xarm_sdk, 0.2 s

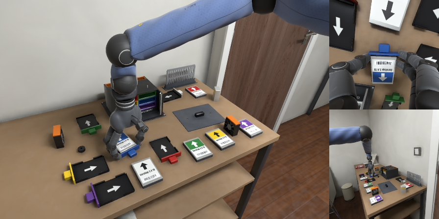R 744 73 822, 1 1 -100, -16 99 1, 69, tips 0 -47 176, 15 46 178, -15 44 178. Base. Camera 187 274 1388, 70 -44 -56, -51 -86 4
arm.set_servo_cartesian([744.2, 72.8, 822.1, 179.3, 0.6, -171.0])
arm.set_gripper_position(385)
arm.move_thumb(0.0, -46.7, 176.0)
arm.move_index(15.2, 45.9, 178.1)
arm.move_middle(-15.2, 43.8, 177.8)
base.move(0.0, 0.0, 0.0)

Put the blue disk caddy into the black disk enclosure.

arm.set_servo_cartesian([744.6, 73.3, 824.8, 178.9, 0.4, -171.0])
arm.set_gripper_position(296)
arm.move_thumb(0.0, -8.1, 165.1)
arm.move_index(15.2, 14.2, 171.1)
arm.move_middle(-15.2, 14.3, 170.9)
